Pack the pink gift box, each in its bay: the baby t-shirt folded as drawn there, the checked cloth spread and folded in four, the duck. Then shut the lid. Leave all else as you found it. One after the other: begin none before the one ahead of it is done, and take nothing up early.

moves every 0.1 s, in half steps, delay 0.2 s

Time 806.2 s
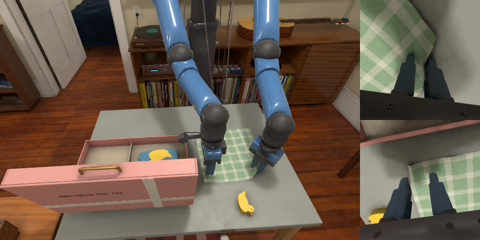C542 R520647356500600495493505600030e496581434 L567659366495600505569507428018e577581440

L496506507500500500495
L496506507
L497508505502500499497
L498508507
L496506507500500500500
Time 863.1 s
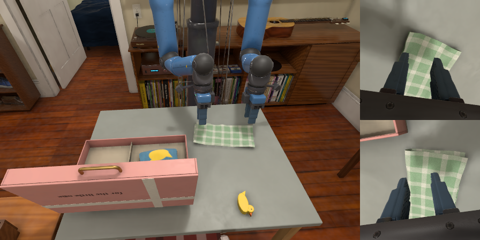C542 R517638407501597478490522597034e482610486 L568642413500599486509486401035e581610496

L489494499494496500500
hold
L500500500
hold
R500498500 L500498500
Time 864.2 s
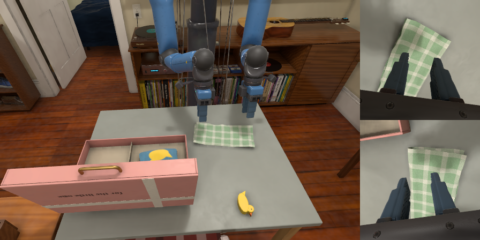C542 R517633406501597478490522597034e482604486 L564633413501598478516478404035e580605498

hold
L500500500
R500500500
hold
hold
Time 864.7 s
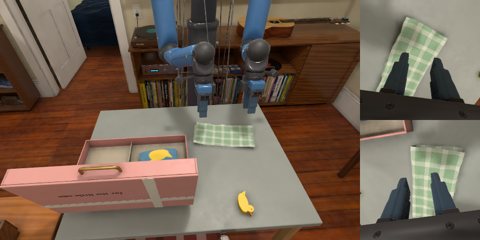C542 R517628407501597478490522597034e482600486 L564629413501598478516478404035e580600498

B499497504
B497490513
B495482525
B492473536
R494498502 B490466545
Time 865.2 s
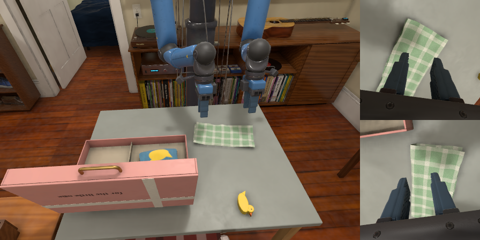C542 R518628407502597478487522597034e480600485 L565629414502598478518478404035e579600499

B489460553
B488455560
B487452564
B488451566
B488452565
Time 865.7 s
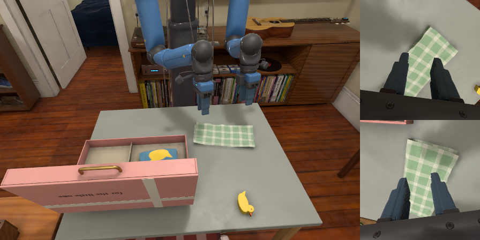C542 R519628411506597478468522592034e468600481 L564629427506598479537478410035e563600512

B488454562
B489458558
B490463551
B491469543
B493476532
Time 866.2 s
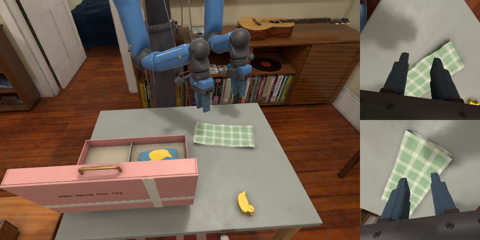C542 R519628414511597481448523582034e453600471 L559628441511598481557478421035e537600524

B496484521
B498493510
hold
hold
hold
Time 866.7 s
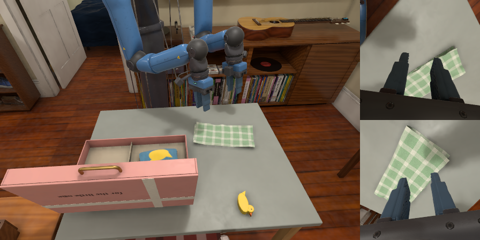C542 R519628416513597482440522577034e448600465 L556628446513598482564478426035e525600527

hold
hold
R504502491502492501500 L491502496501492502500 B500500500
R514504482505484503500 L486506494502486506500
R521506478507480502500 L485508490502482506500
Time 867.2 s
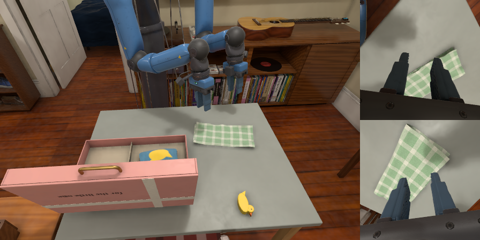C542 R520628416513598482440522577034e448600465 L557629446513598482564478426035e526600527

R522510475507478502500 L484512486502478508500
R522514475507474504500 L482514480502476508500
R522516475507474504500 L481516476502476508500
R524518475509474502500 L480520474504476507500
R524520475509472504500 L480522472503476510500
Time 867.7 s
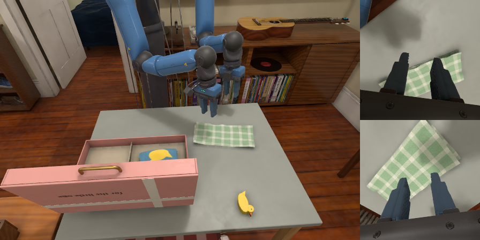C542 R526631409512599491424515563034e455598459 L552632442509599486579484440035e526600524

R526524474507470504500 L483524469503474510500
R528526475507472504500 L484524467503474510500
R528528475507472504500 L485526461502474508500
R528528473504472505500 L487530454502474506500
R530532473502472506500 L488534449504474505500
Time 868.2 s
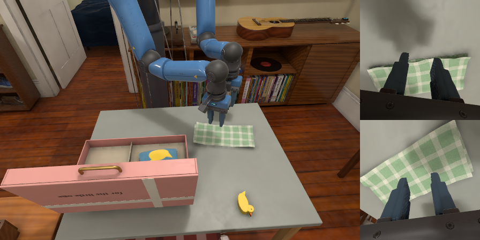C542 R533638402509600503409507542034e464593451 L547639434504600491592493461035e528598516

R529536477500474506500 L490536449504476507500
R524540483500474506500 L492536458502478506500
R518542489500478506500 L494538473501480504500
R512544499499484502500 L494542485501484502500
R505542505498490501500 L494540493501490502500
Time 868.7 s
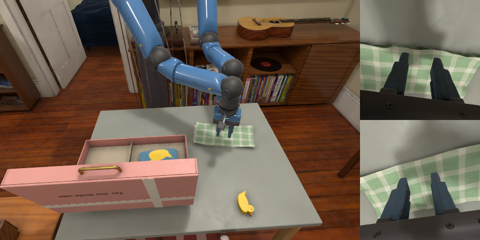C542 R540648396502600506401501517034e475586442 L544649421500600495599499483035e529594503

R500526506 L497524497
R499508502499498498500
R500500500
R500498500500500500500
hold
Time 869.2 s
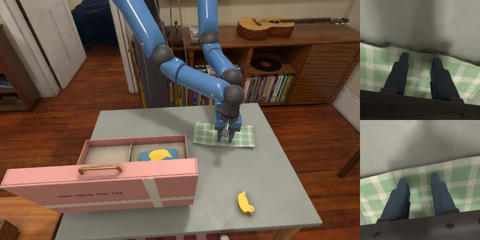C542 R541656397501600505401500510034e477584441 L544656419499600496599500489035e529593500

R500502500 L501502502
R500506500 L500504500
R498508501 L500506500
R500506500 L500506500
R500506500 L498506501
R501506502 L498506501
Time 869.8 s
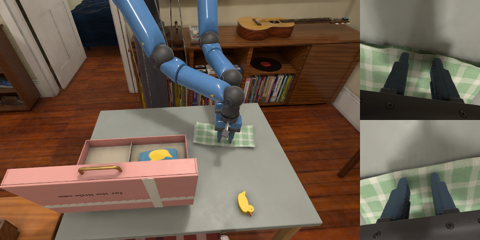C542 R541657397501600505401500510034e478584441 L544656419499600495599500489035e529593500

R501508502 L500506500
R500508500 L500506500
R500506500 L500504500
R500506500 L500504500498500501497
R498506501 L500504500500500500509
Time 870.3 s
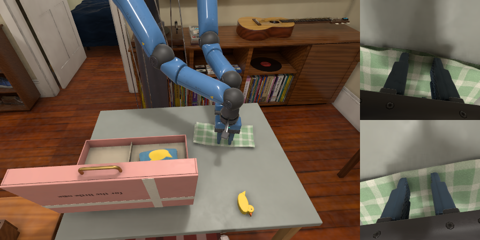C542 R541659397501600505401500510034e478584441 L543658419499600495599500489035e529593500

R498508501
L500504500500500500500
hold
L500504500
R498506501500500500496 L501506498500500500496
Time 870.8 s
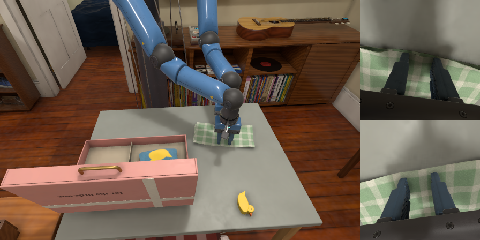C542 R541659397501600505401501510034e478584441 L543659419499600495599500489034e529593500

hold
R500508500 L500506500
R500508500502500501500
R499508502
hold
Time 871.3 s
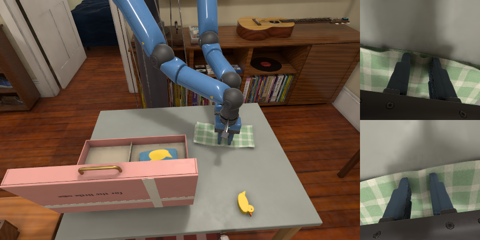C542 R541659397501600504401501510030e478584441 L543659419500600495599500489030e529593500

R498508501500500500496 L500508500500500500496
hold
R498508501502500501497 L500506500500500500497
hold
R498508501502500499497 L502508499500500500497
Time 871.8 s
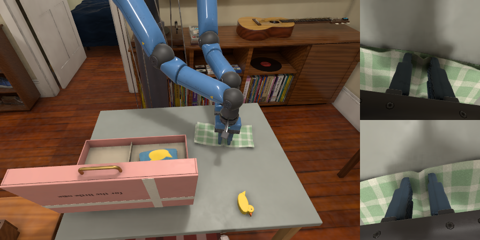C542 R541659397501600504401501510024e478584441 L543659419500600495599500489024e529593500

hold
R499508502501500502496 L500506500500500500496
hold
R498510501502500499495 L502506499500500500496
R498510501502500499500
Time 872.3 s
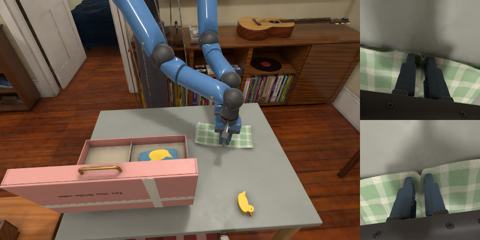C542 R541659397501600505401500511018e478584441 L543659419500600495599500489017e529593500

L500508500500500500497
hold
R496508501501500502496 L500508500500500500497
hold
R499510502502500501497 L501506502500500500497
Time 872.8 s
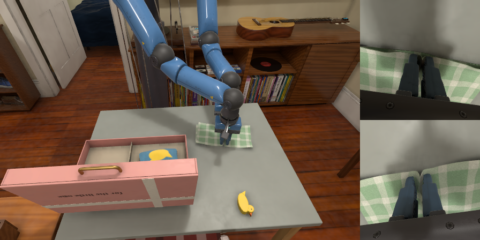C542 R541659397501600505401501511009e478584441 L543659419500600494599500489007e529593500

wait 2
L500508500
hold
R498508501
hold
R498510501
hold
L500506500
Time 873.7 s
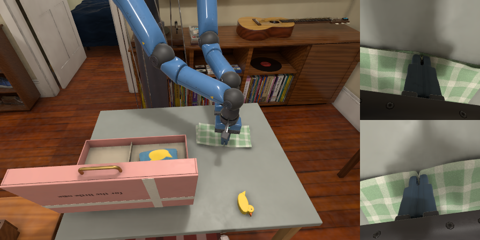C542 R541659397501600505401500511003e478584441 L543659419500600494599499489002e529593501

hold
L500508500
hold
R498508501
hold
R498510501
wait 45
L501506498499500502500
L500506494497500503500
L500504492494498502500
L500504492492498502500
L500504492494500502500
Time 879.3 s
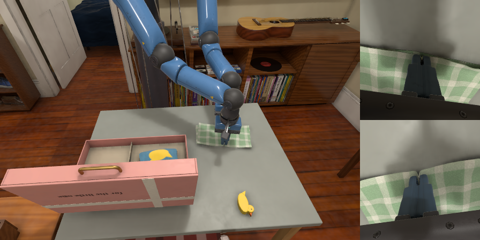C542 R541659397501600505401500511003e479584440 L543659419499600493599500489002e530593501

L500504494496500501506
hold
L499504498498500501500
hold
L500506500
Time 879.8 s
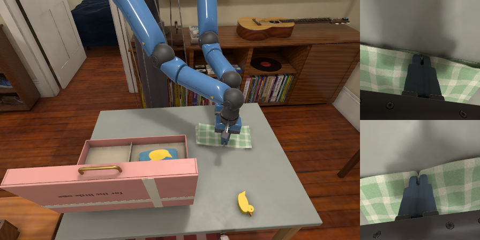C542 R541659397501600505401500511003e479584440 L543659417498599489599501490002e529594502

hold
L500508500500500500505
hold
L500506500500500500505
hold
L500506500501500502504
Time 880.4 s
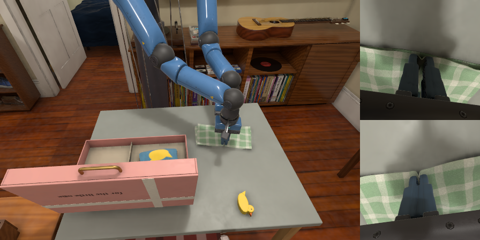C542 R541659397501600505401500511003e479583440 L543659417499599488599500490012e529594502

hold
L502506499502500499505
hold
L500506500
hold
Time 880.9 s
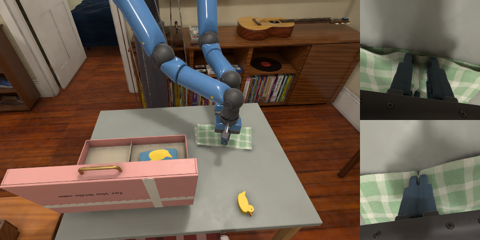C542 R541659397501600505401500511003e479584440 L543659417499599488599500490025e529594502

L500506500500500500505
hold
hold
hold
L500506500501500502505
hold
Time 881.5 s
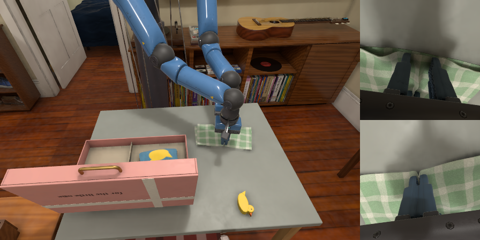C542 R541659397501600505401500511003e479583440 L543659417499599489599500490030e529594502

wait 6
R498508501
L502504499
R498506501
L500502500498500501503
R499502502502500501500 L501500502
R499500502504500501500 L501498502
R499496502506500498495 L500496500498502501500
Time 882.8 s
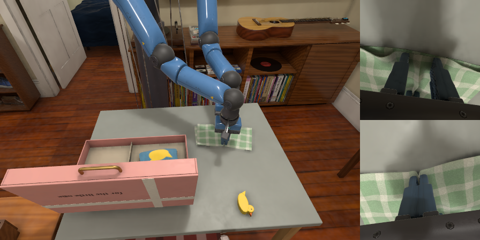C542 R541659397501600505401500511003e478584441 L543659417498599488599500490034e529594502

R499490504506500498500 L500496500
R499486504506500500500 L500496500
R501484504504500501500 L500494500
R501484504504500499500 L500494500
R500484506504500499500 L500496500498500499503
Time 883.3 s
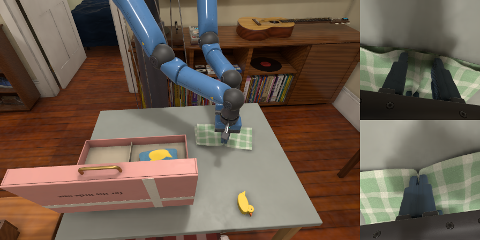C542 R541657398501599510401500510002e478583440 L543658417498599487599501489037e529594503

R501486504504500501500 L500496500
R501486504504500501500
R501490502
hold
hold
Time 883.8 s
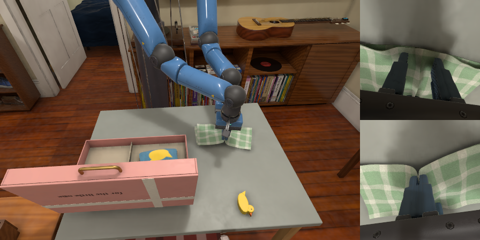C542 R542653399501599514401500511002e478583439 L543657417499599486599500489040e529595504

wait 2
R501496502502500499500
R501492502 L500500500502500499500
R501490502502500499500 L499500498
R499492502 L499500498502500501500
R499492504502500499500 L499500498504500501500
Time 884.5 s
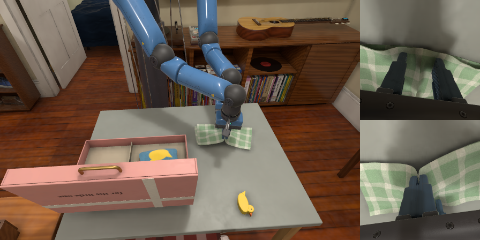C542 R541652399501599515401500511002e478583439 L543657417499599487599500489040e529595504

R501490504504500499500
R501490502 L498502501502500499500
R501490502
L500500500
hold
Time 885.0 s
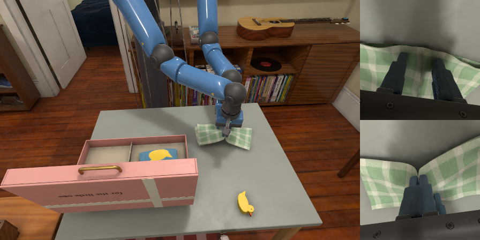C542 R542649400502599517401500510002e478583439 L543657417498599489599500489040e529594502

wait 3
L500500500
L500504500
L499506498
L499508498
L500508500
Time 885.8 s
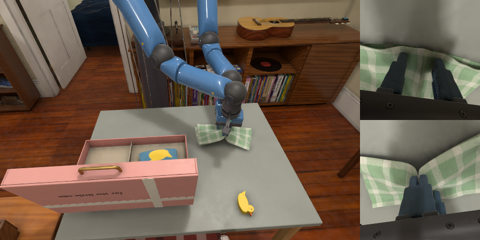C542 R542649400502599517401500510002e478583439 L543658417498599489599500489040e529594501

L500506500
L500508500
hold
hold
hold
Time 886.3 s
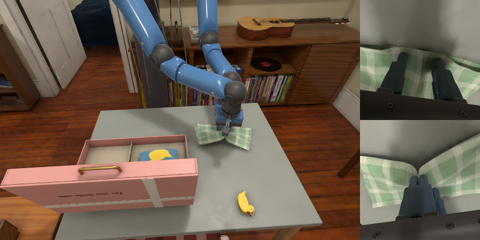C542 R542649400502599517401500510002e478583439 L543659416499599489599500489040e529593501

hold
hold
L500506500
hold
L500506500500500500496
hold
L500508500
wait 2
L498506501500500500497
hold
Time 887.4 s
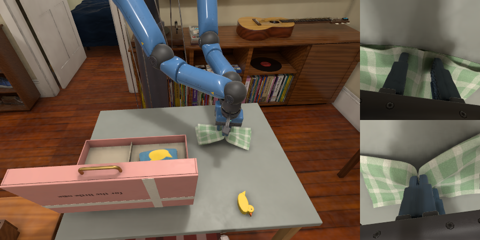C542 R542649400502599517401500510002e478583439 L543659416499599489599500489036e530593501

L501508502
L501508502500500500497
hold
hold
hold
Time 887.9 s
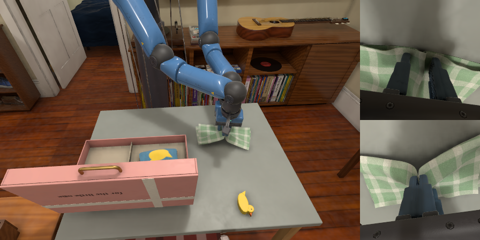C542 R542649400502599517401500510002e478583439 L543659416499599489599500489031e529593501

L501508502500500500497
hold
hold
hold
L499508502500500500496
hold
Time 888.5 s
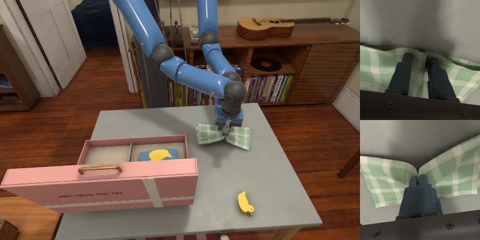C542 R541649400502599517401500510002e478583439 L543659416499599489599500489028e529593501

hold
L501508502
L501508502502500501496
hold
L501508502500500500500
hold
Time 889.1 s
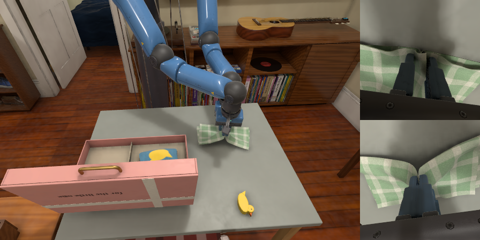C542 R542649400502599517401500510002e478583439 L543659416499599490599500489020e530593500

hold
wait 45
L501510502500500500496
hold
L499508502
L499508502500500500497
